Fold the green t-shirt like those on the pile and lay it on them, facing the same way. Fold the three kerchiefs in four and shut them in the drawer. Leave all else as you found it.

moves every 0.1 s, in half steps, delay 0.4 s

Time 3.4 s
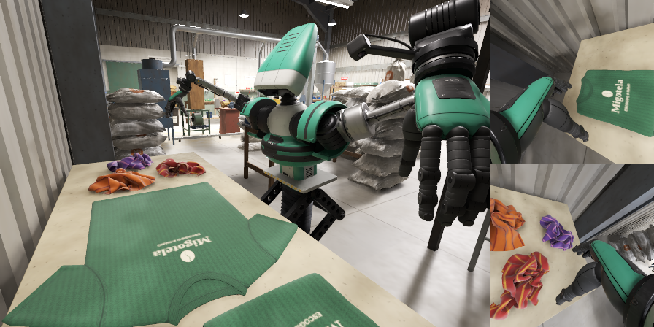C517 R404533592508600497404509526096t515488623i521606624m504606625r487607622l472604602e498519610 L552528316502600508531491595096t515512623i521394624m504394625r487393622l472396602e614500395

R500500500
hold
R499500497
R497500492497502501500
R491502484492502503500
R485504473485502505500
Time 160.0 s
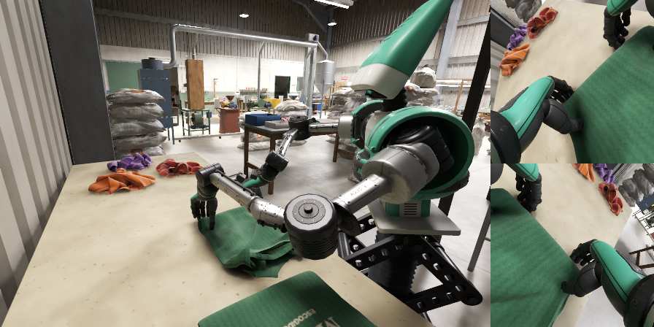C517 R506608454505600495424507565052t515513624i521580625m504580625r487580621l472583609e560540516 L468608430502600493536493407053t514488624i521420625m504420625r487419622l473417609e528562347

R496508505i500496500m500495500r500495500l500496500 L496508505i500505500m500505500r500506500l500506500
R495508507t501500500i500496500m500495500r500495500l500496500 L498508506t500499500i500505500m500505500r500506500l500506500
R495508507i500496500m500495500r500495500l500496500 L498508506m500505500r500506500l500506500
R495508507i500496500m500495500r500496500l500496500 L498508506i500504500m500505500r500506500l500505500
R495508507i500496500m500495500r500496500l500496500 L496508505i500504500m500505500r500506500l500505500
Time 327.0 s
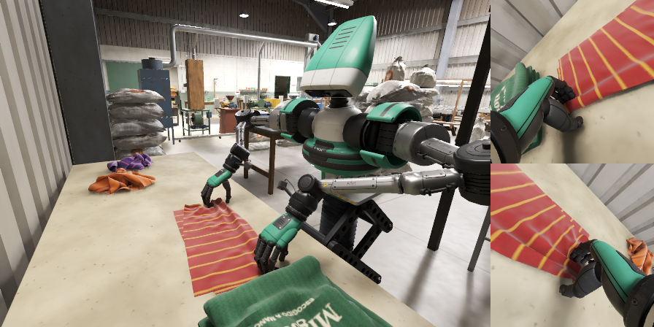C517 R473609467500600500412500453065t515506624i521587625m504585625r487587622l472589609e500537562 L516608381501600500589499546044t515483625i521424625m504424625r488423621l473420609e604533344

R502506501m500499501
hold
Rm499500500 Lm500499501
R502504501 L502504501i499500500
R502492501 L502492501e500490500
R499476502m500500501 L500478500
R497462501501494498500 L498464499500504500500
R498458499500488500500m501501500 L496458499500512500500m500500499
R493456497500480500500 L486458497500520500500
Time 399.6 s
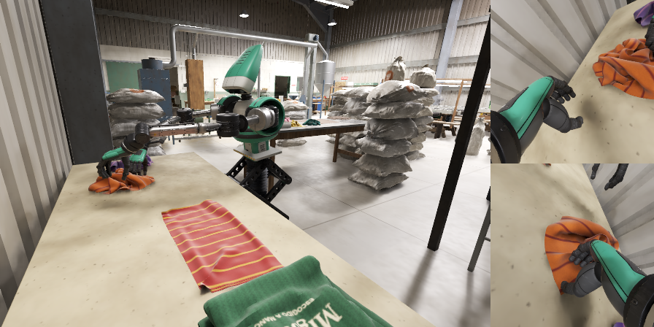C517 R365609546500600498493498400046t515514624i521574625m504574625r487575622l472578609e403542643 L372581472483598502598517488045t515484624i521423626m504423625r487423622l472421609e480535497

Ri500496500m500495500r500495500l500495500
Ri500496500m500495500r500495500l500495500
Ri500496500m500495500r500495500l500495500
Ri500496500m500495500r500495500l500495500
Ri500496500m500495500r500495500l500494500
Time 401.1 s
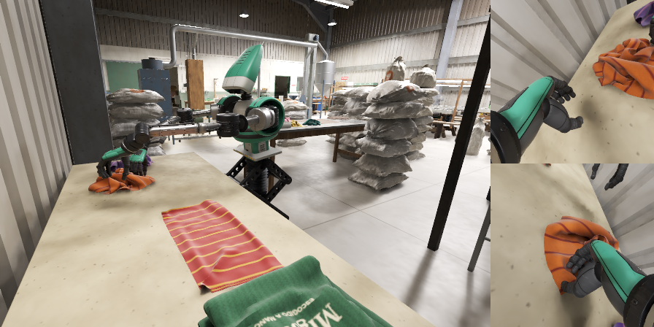C517 R365609546500600498493498400025t515514624i521556625m504551625r487552622l472553610e403542643 L372581472483598502598517488045t515484624i521423626m504423625r487423622l472421609e480535496

Rt500509500i500499499
Rt501524497i500493497m501496498
Rt503538491i499487494m501493496
Rt504542484i498481491m501490494
Rt504533485i498482491
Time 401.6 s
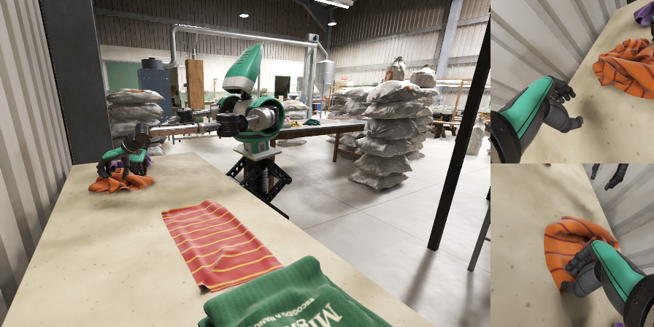C517 R365609546500600498493498400019t515514624i521550625m504546625r487547622l472549610e403542643 L372581472483598502598517488045t515484624i521423626m504423625r487423622l472421609e480535496

Rt504533485
Rt504533485i498481490
Rt504534485
Rm501492495
Rt503534484
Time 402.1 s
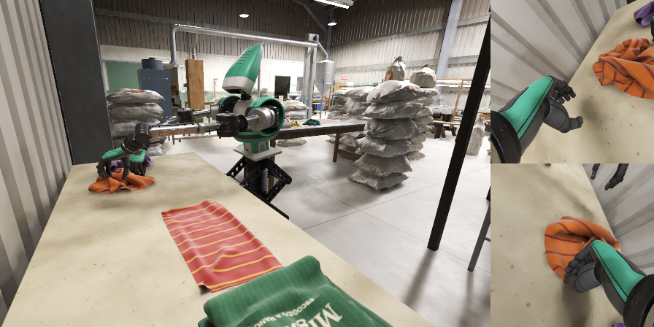C517 R365610546500600498493498400000t516532622i520545624m504544624r487547622l472549610e403542643 L372581472483598502598517488045t515484624i521423626m504423625r487423622l472421609e480535496

R498500499
hold
hold
hold
hold
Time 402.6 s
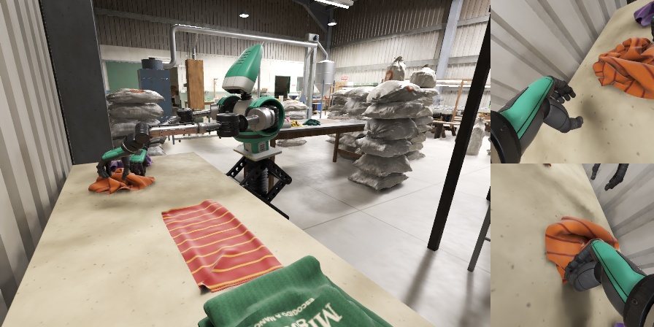C517 R365610546500600497493497400000t517534623i521546624m504544624r487546622l472549610e403542643 L372581472483598502598517488045t515484624i521423626m504423625r487423622l472421609e480535496

hold
hold
hold
hold
hold
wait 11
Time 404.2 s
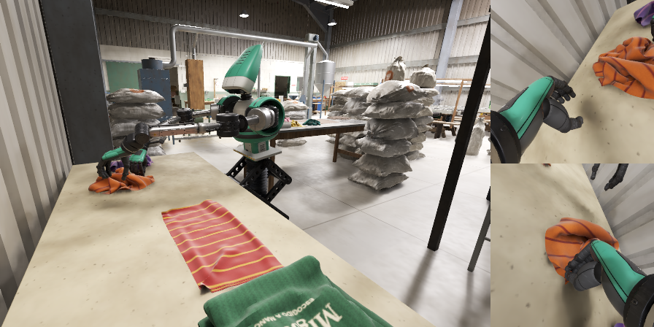C517 R365609546500600498493498400000t516535623i521547624m504544624r487547622l472549610e403542643 L372581472483598502598517488045t515484624i521423626m504423625r487423622l472421609e480535496

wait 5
R502496501
R502488501
R502480501
R502472501
R504468501
R504468501
R502470501
R504472501
R504478501
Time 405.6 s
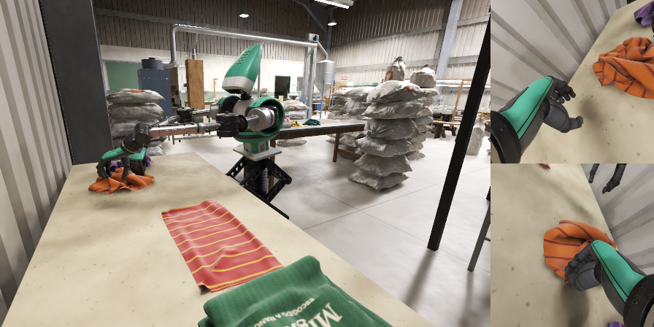C517 R366605546500600498493498400000t516535623i521547624m504544624r487547622l472549610e403539645 L371581472483598502598517488045t515484624i521423626m504423625r487423622l472421609e480535496

R502482501
hold
hold
hold
R500500500499500502500
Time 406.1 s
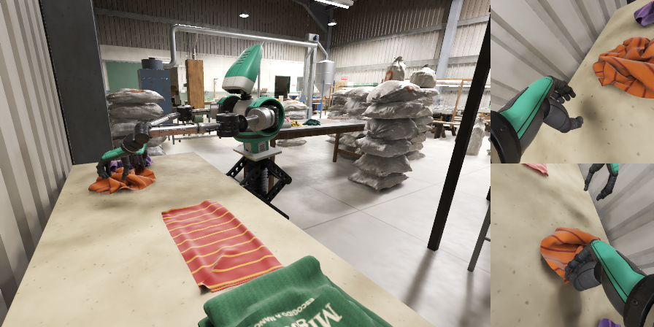C517 R367598546500600498493498400000t516535623i521547624m504544624r487547622l472549610e402536646 L372581471483598502598517488045t515484624i521423626m504423625r487423622l472421609e480535496

R502498501
R501486503498502499500 L506498500
R503474503498504499500e499482513 L512498502
R507462505497508501500e499474519 L517496500
R509454505496508500500e500472523 L521494501501500498500
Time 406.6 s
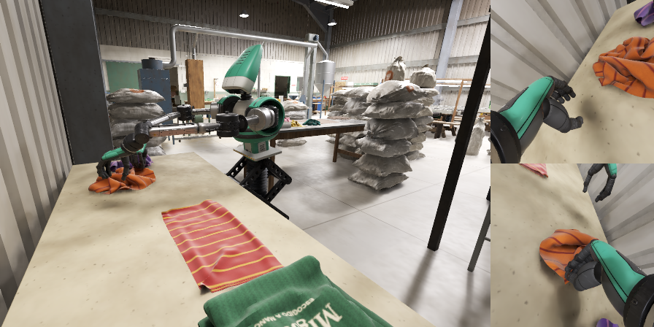C517 R367597546499600497493497400000t516535623i521547624m504544624r487547622l472549610e402536646 L371581471483598502598517488045t515484624i521423626m504423625r487423622l472421609e480535496

R508446507494510500500 L525492503
R510442508494510500500 L526496504499500497500
R510438508495510502500 L526494504
R509438510495512502500 L528494504
R509440510496512500500 L528496504501500498500
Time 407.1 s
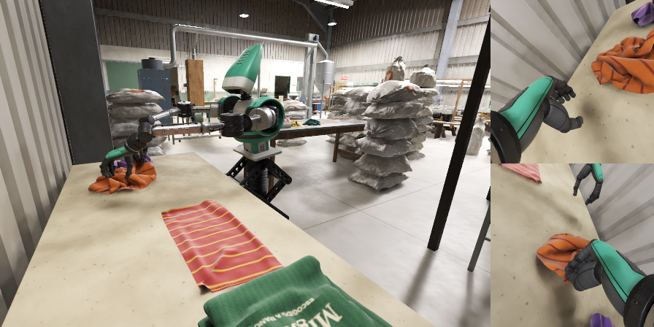C517 R368588547499600494488494401000t516535623i521547624m504544624r487547622l472549610e402531650 L375581472484599502598517488045t515484624i521423626m504423625r487423622l472421609e485534493

R512440509494510500500e506472524 L528496506
R511440511494510500500e507470522 L526494505501500498500
R511440511496512500500e507472520 L526494505499500497500
R511440511496510500500e507476520 L527496508
R511440511496508500500e508474518 L526496510501500498500
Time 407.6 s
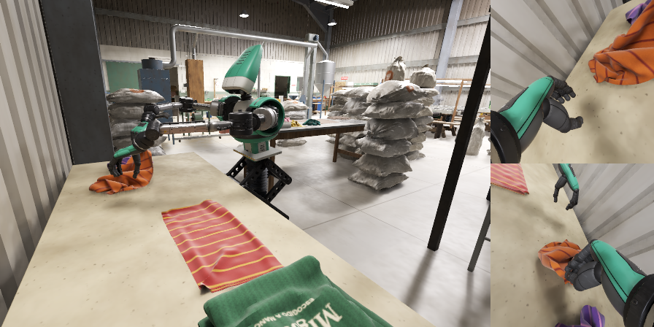C517 R371570550497599489476488404000t516535623i521547624m504544624r487547622l472549610e403522659 L384580473485599502598515488045t515484624i521423626m504423625r487423622l472421609e496532486

R510440512495508502500 L525496507501500496500
R510438512495508502500 L524492509
R512442513496506500500 L526498510
R512438513495506502500 L524496509499502497500
R510440514495508502500 L524494509
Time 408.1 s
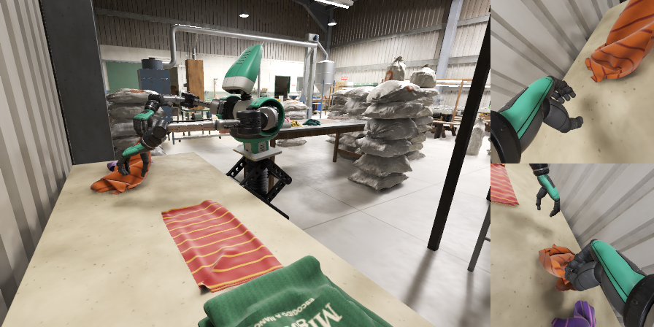C517 R373554552494599484468483407000t516535623i521547624m504544624r487547622l472549610e406515664 L391578475487599501598513488045t515484624i521423626m504423625r487423622l472421609e503529483

R510440514496508500500 L524494509500500496500
R511440517496508500500e511476515 L524496509e521488495
R511442517495506502500 L524496509
R511446515497506503500 L522494510501500498500
R510452514497506501500 L520496510
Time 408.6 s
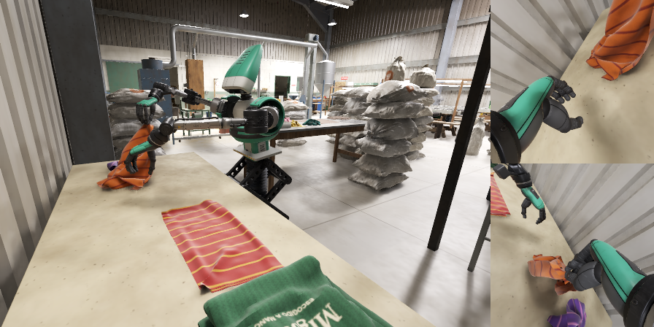C517 R375539556492598481462479410000t516535623i521547624m504544624r487547622l472549610e408512668 L397578477489599501599511488045t515484624i521423626m504423625r487423622l472421609e509529481

R507460511497506501500 L515498506501500498500
R505470508497504501500 L511498504
R502484505
hold
hold
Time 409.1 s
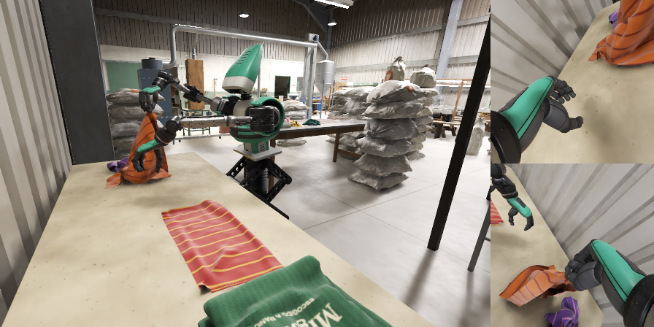C517 R378524560488597477457475413000t516535623i521547624m504544624r487547622l472549610e411507672 L403577479491600501599509488045t515484624i521423626m504423625r487423622l472421609e515527480

hold
hold
hold
hold
hold
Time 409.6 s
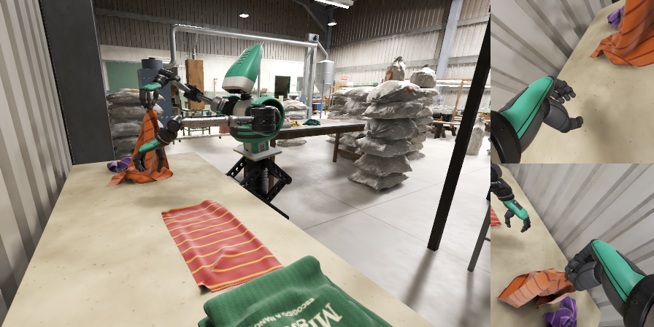C517 R378522560488597477456474414000t516535623i521547624m504544624r487547622l472549610e411506672 L404577480491600501599509488045t515484624i521423626m504423625r487423622l472421609e515527480

hold
hold
R502498501
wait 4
R500496500500504500500 L505498504503498499500
R501490498500508500500 L508496507504498500500
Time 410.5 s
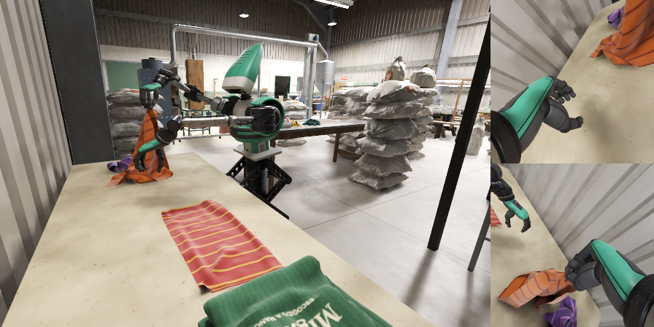C517 R378522560488597477456474414000t516535623i521547624m504544624r487547622l472549610e411506672 L404577480491600501599509488045t515484624i521423626m504423625r487423622l472421609e515527480

R503484497500514500500 L511496511506496500500
R503482499500518500500 L515496512508494501500
R503480499499520502500 L518496515511494500500
R503478499500520500500e508476490 L518494515513494501500
R503476497500520500500e509474488 L517494517513494501500
R503478497500522500500e509474486 L518494515513492501500
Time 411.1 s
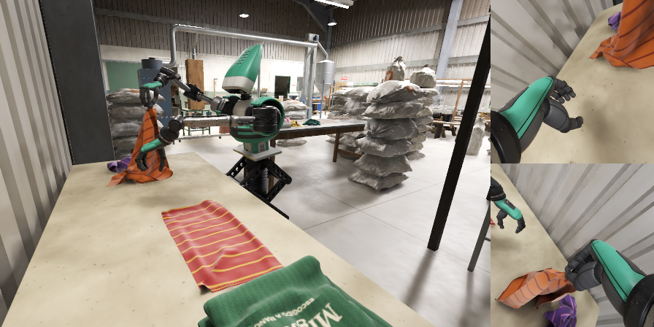C517 R378519560486597478448474418000t516535623i521547625m504544624r487547622l472549610e411504671 L406576482491599505599509492045t515484624i521423626m504423625r487423622l472421609e518527479

R503478497500522500500 L518494515513492501500
R503476499500522500500 L520496516511494498500
R503476499500522500500 L519496518511494498500
R503478499500522500500t504532484 L520496516513492501500
R503478497499522502500 L518496515513492501500
